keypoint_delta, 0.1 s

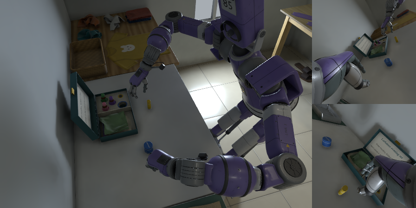R -125 854 903, -1 100 0, -80 -1 -60, 41, tips 15 19 125, 24 75 126, 7 75 125, -10 41 66. L -32 783 431, -20 97 17, 75 26 -61, 13, tips 15 -27 124, 15 -67 126, 6 -44 74, -10 -40 66. Base. Camera 971, -3 72 69, 100 5 0

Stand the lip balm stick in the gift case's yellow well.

R537509494500499504504501499t500500500i500500500m500500500r500500500 L500500500504501497497498503t500500499i500499500m500500499r500501500 B500500500
